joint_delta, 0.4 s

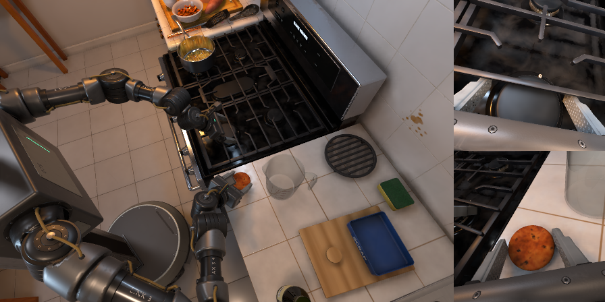R joints 59 69 -86 127 -14 -51 -84, 544 -333 926, 80 11 -58, 14 -99 0, 69. L joints 74 -7 -86 60 -47 -41 -67, 676 -129 895, 62 -27 -74, -40 -92 0, 110. Torso joints 742. Base. Camera 340 -590 1767, 26 40 -88, 73 -67 -9

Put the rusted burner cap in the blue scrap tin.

R556544517538386507605490 L520460545413392546509500
